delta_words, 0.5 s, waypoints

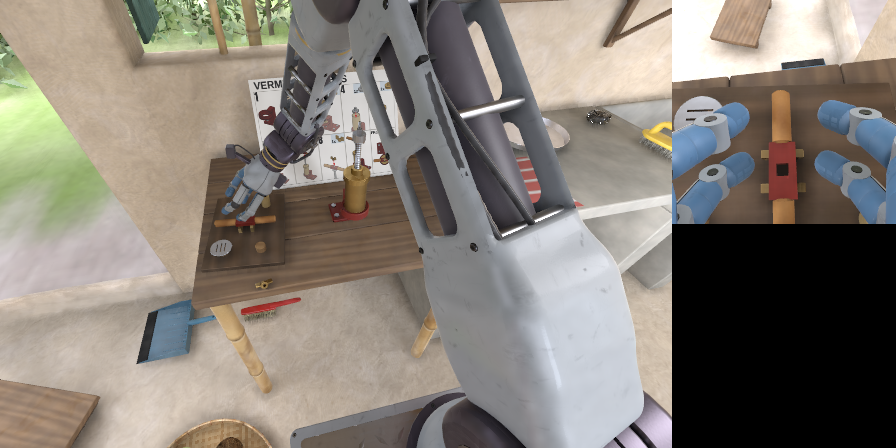R -240 476 528, -67 74 -7, -11 -1 99, 42, tips 19 -29 146, 18 29 147, -18 29 147, -18 -29 147. Camera 568, 0 72 70, 100 0 0

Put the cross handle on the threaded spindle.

R right 2 down 30 near 2 tipaway 0 close 13t500508498i500488497m500488497r500512497
